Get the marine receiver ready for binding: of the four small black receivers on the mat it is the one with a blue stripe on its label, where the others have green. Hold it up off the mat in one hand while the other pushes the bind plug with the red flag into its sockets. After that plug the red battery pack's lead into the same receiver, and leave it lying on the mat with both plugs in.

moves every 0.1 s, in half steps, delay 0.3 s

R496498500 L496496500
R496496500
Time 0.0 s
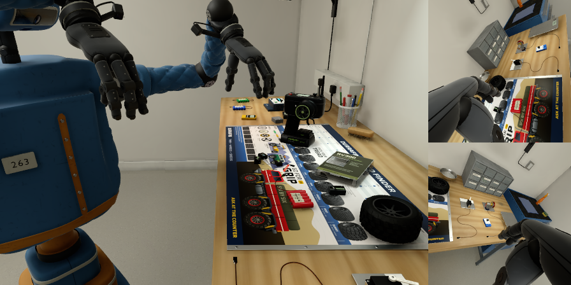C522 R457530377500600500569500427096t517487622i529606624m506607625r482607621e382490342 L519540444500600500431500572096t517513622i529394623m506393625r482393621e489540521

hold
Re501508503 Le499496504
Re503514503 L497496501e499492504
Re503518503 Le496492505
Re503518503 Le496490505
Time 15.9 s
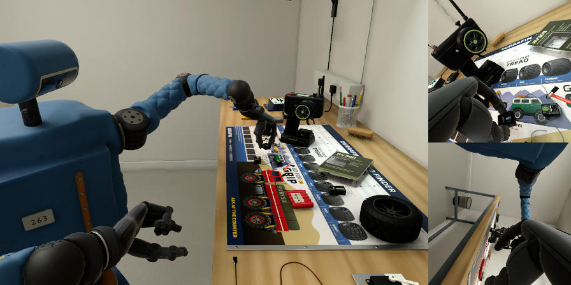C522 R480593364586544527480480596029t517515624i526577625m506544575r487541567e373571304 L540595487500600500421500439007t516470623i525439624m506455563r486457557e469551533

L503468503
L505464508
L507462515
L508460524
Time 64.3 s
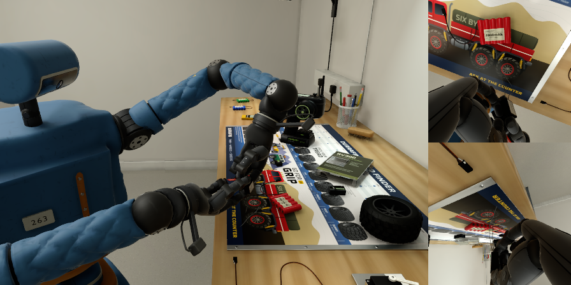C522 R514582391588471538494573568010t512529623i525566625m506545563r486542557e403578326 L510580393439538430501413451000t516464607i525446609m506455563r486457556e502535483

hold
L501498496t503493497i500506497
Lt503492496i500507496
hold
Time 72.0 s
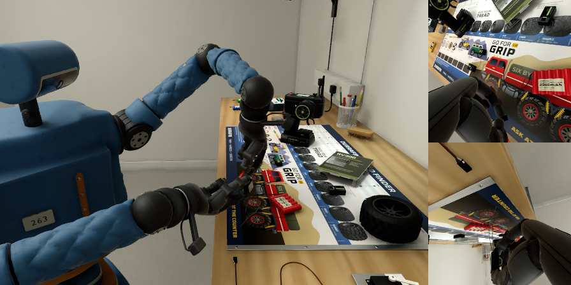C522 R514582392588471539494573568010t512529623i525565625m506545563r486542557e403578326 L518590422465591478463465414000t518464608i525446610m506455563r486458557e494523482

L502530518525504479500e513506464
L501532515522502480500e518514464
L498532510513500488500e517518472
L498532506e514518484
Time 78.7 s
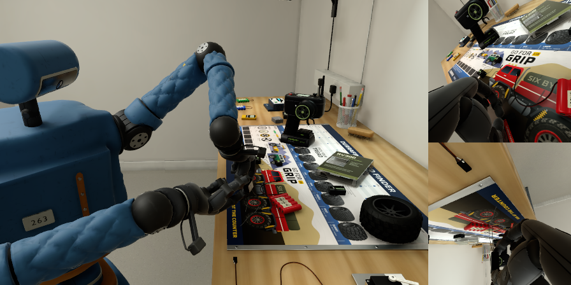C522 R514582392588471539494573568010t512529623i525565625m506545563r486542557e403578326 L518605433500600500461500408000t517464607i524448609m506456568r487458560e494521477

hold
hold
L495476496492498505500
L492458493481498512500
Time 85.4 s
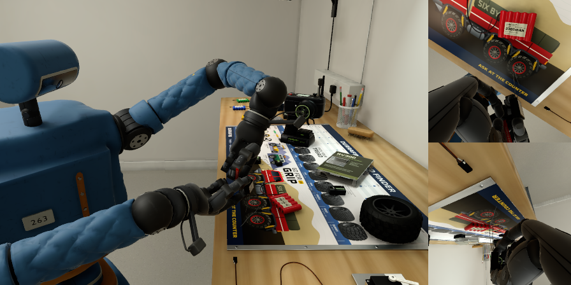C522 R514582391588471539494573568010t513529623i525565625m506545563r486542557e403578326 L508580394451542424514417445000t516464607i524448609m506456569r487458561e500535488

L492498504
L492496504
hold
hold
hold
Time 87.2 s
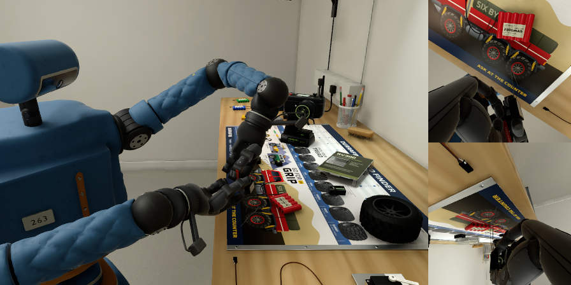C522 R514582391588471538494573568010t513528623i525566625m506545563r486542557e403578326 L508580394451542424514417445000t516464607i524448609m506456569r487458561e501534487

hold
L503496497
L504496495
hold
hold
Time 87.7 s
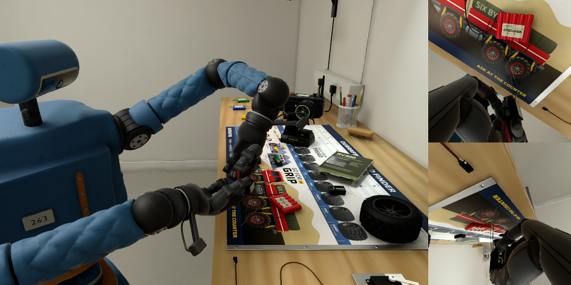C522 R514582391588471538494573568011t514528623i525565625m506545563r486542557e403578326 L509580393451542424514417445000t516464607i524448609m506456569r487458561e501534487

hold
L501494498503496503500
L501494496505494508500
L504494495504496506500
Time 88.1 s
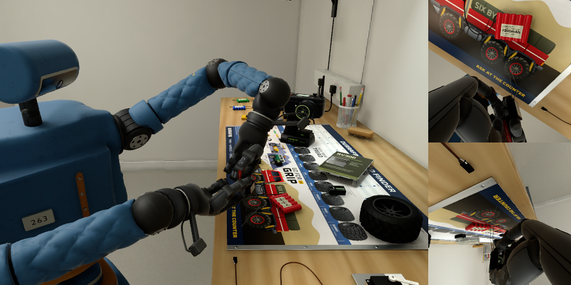C522 R514582391588471538494573568011t514528623i525565625m506545563r486542557e403578326 L509580393451542424514418445000t516464607i524448609m506456569r487458561e501534486

L504496495
L503496497
hold
L501496498
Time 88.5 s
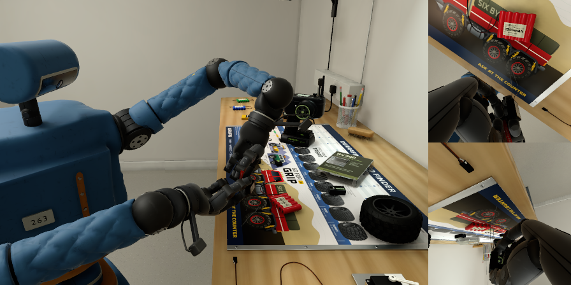C522 R514582391588471538494573568011t514528623i525565625m506545563r486542557e403578326 L510580393451542424519420443000t516463607i524448609m506456569r487458561e501534484

hold
hold
L503496497
L504496495
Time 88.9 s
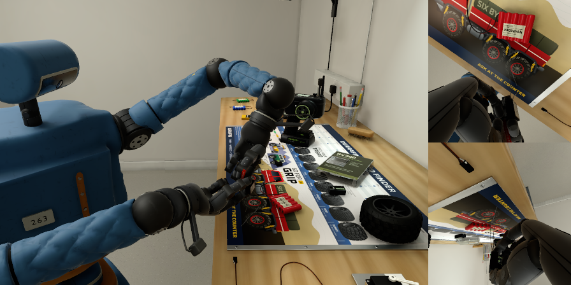C522 R514582391588471538494573568011t515528623i525565625m506545563r486542557e403578326 L510580392451543424519420443000t516463607i524448609m506456569r487458561e501533484

hold
L503496499500498500500
hold
hold
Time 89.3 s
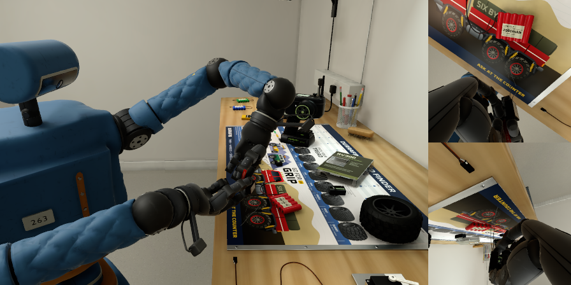C522 R514582391588471538494573568011t515528623i525565625m506545563r486542557e403578326 L510580392451543424519420443000t515463607i524448609m506456569r487458561e501533483

hold
hold
hold
hold
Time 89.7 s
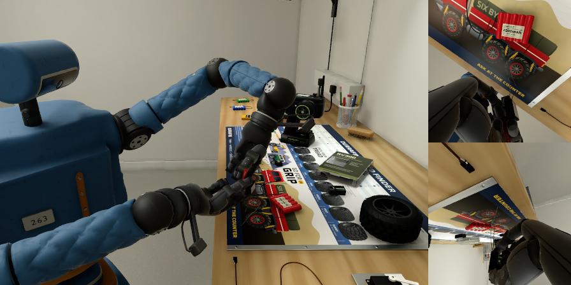C522 R514582391588471538494573568011t515528623i525565625m506545563r486542557e403578326 L511580392451543424519420443000t515463607i524448609m506456569r487458561e501533483

L497498501497502497500
L494498504496502494500
L492498505496502494500
L490496505496502494500
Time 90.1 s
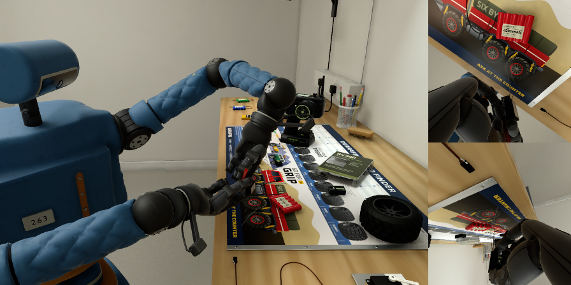C522 R514582391588471538494573568011t515528623i525565625m506545563r486542557e403578326 L510580392451542424519420443000t515463607i524448609m506456569r487458561e501534484

L489496507497502497500
L489496507
hold
hold
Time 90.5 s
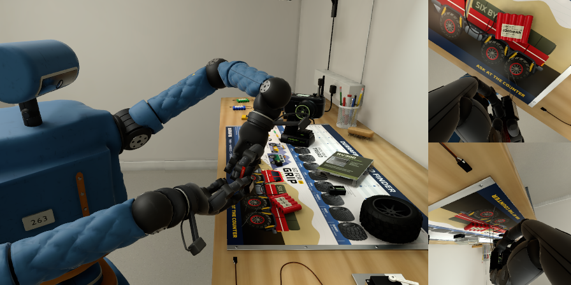C522 R514582392588471539494573568011t513528623i525565625m506545563r486542557e403578326 L509580393452542423515418445000t515463607i524448609m506456569r487458561e501534486

hold
hold
Lt502497499m500500501r500501501
L496498500t501500499i500498499m500500503r500501503
Lt502504500i501493500m500500505r500501505
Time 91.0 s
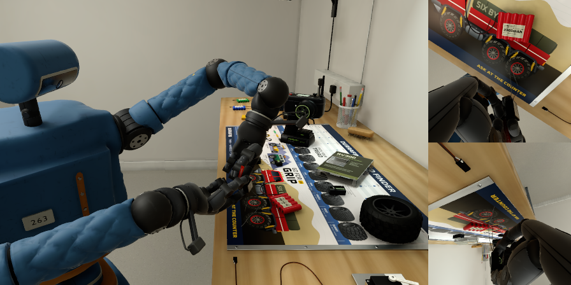C522 R513582392587471539494573568010t512529623i525565625m506545563r486542557e403578326 L509580394451542423515417446000t516463607i524448609m506456569r487458561e500534487

Lt502505500i501491500m500500505
Lt501506501i501492501r500500503
Lt500504501i500496501
L498496499i500499500
hold
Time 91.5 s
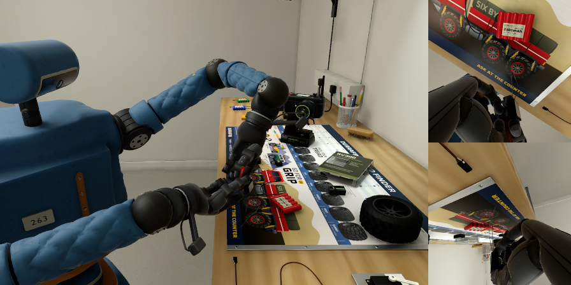C522 R514582392588471539494573568010t512528623i525565625m506545563r486542557e403578326 L508580394451542423515417446002t518467607i525441609m506456574r487460566e501534487

L497496501
L499494508
L501490513
L505486521
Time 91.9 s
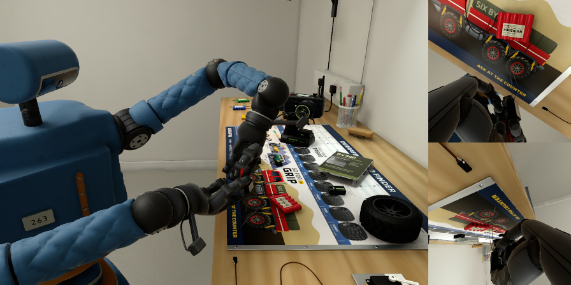C522 R514582392588471539494573568010t512528623i525565625m506545563r486542557e403578326 L509580394451542423515417446006t517470608i525438609m506456575r487460567e501534487

L509482529501502498500t500499500
L515478533501510492500
L520480533501518485500
L520486527501524481500
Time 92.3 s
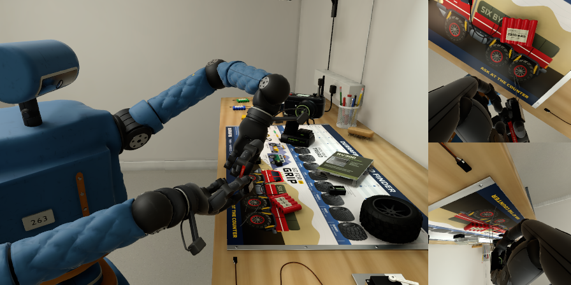C522 R514582392588471539494573568010t512528623i525565625m506545563r486542557e403578326 L510578397451542423514417446006t517470608i525439609m506456575r487460567e500535489

L517490523499528478500
L515494523500528477500e502500494
L514496525502528477500e504504495
L516500525501528479500e503504497
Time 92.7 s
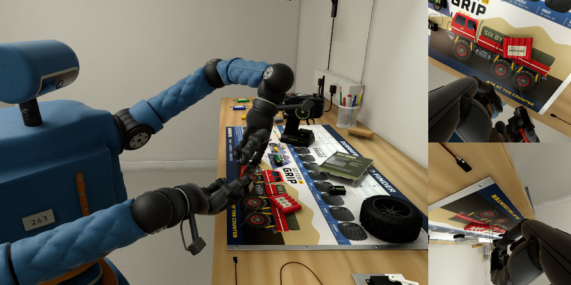C522 R514582392588471539494573568010t512528623i525565625m506545563r486542557e403578326 L515575404446548431497417445005t518469608i525439609m506456575r487460567e499535491

R496496500502500501500 L516500527501528479500
R495492496512504507500 L517502528500528477500
R492486493522506515500 L517504530500528477500
R492484493526508516500 L517504530502528477500
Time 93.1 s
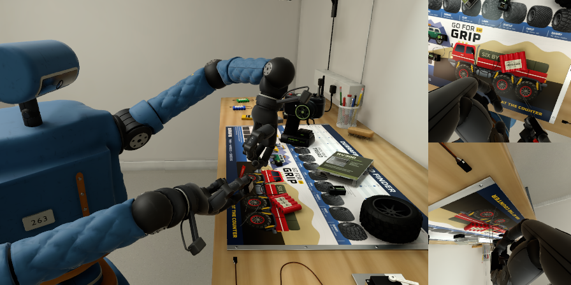C522 R514582392588471539494573568010t512528623i525565625m506545563r486542557e403578326 L519576410441557444472420448005t518469608i525439609m506456575r487460567e499535491

R495484496528508517500 L519504530501528479500
R496486499528508517500 L518506532501528479500
R497486503528506517500 L518508532500528477500
R497490508528506517500 L518510532500528477500
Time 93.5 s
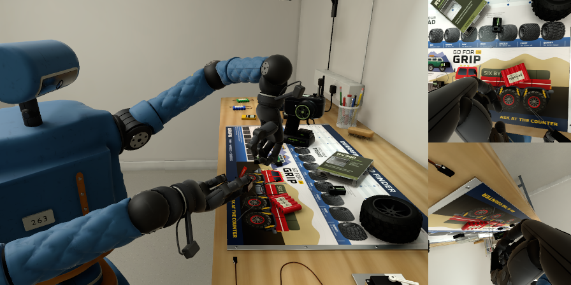C522 R513580390592475530491560580010t512528623i525565625m506545563r486542557e402577324 L523578417441568457448427456005t518469608i525439609m506456575r487460567e499536494

R500494513530508517500 L517510534501526479500
R503500520527508519500 L517510534501526479500
R505504527527508519500 L518510532500528477500
R505508532528508517500 L518512532500528477500
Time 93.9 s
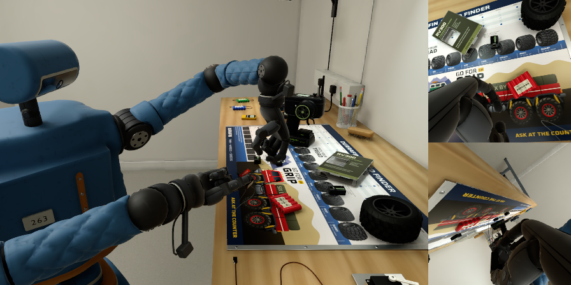C522 R514578391597483518489537592010t512528623i525565625m506545563r486542557e402576325 L529581425445579471427438471005t518469608i525439609m506456575r487460567e498541501

R508512537528508517500 L516514532502528477500
R510516542528508517500 L514514531502528477500
R511520547528508517500 L514514531501528479500
R512524549528508517500 L514514531499528478500
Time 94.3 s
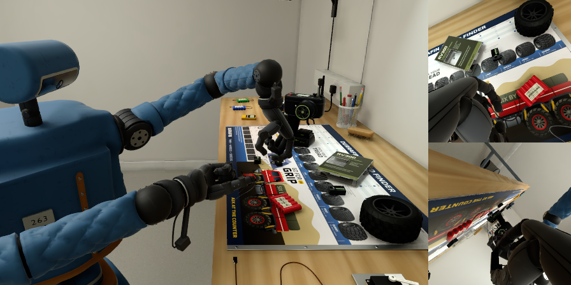C522 R515580396599492511490518598010t512528623i525565625m506545563r486542557e404576327 L533584432453586481414450486005t518469608i525439609m506456575r487460567e497547505

R512524549528508517500 L515514529500528477500
R510526548529508519500 L513516528502528477500
R509526546528508517500 L511516528501528479500
R509528540519506511500 L509516527501528479500
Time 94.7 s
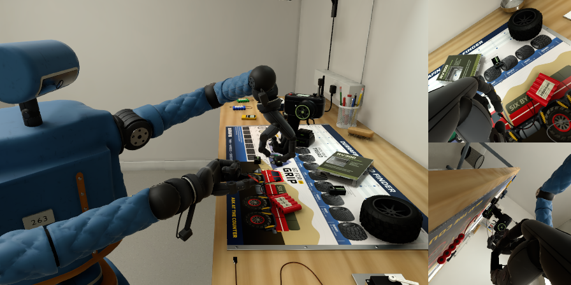C522 R519586406600504504496495600010t512528623i525565625m506545563r486542557e409578334 L538588439465593490406465505005t518469608i525439609m506456575r487460567e496557511

R506526530512502507500 L508518524502528477500
R500514517 L507518522502528477500
L506516519499526478500
R497496501500500500500 L505516517499526478500
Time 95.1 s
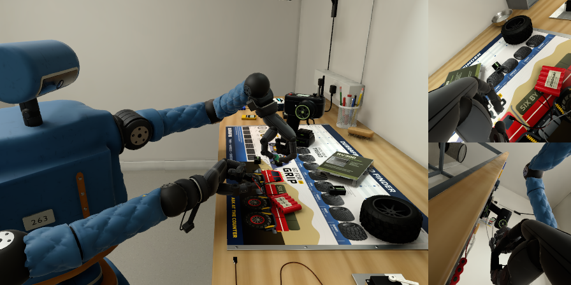C522 R522593416599515501502478598010t512528623i525565625m506545563r486542557e413584343 L542592445479598497405481526005t518469608i525439609m506456575r487460567e495573515

L505520517501526479500
L505528517503518486500e478544507
L503534514500510494500
L502522507
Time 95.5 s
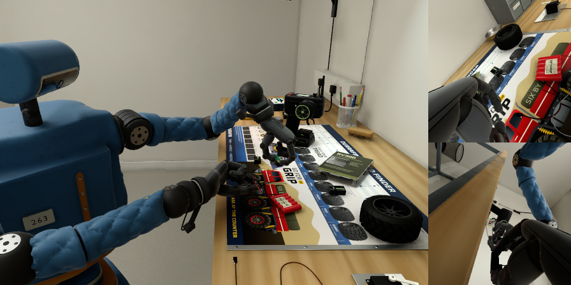C522 R522595417599516502502476597010t512528623i525565625m506545563r486542557e413587345 L544597449496600499411497545005t518469608i525439609m506456575r487460567e491590516

L499498502500500500500
hold
hold
hold
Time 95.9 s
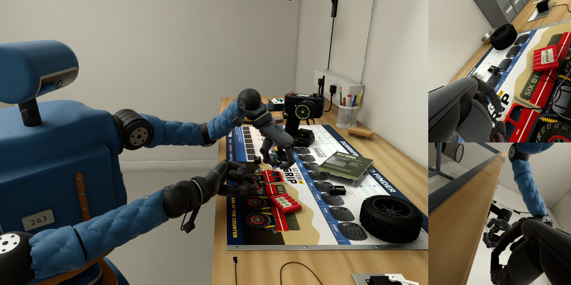C522 R522595417599515502502476597010t512528623i525565625m506545563r486542557e414587345 L545601451500600500413500550005t518469608i525439609m506456575r487460567e488597517

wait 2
Le500486506
Le496472516
Le495466519
Le496466518
L496494499e497468514
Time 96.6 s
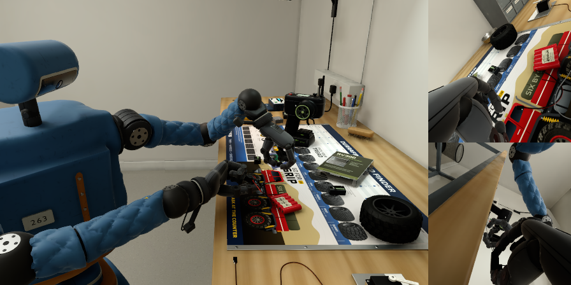C522 R522595417599516502502476597010t512528623i525565625m506545563r486542557e414587345 L545601451500600500414500550005t518469608i525439609m506456575r487460567e487596517

Le494470515
Le496472511
Le496472511
Le497476509
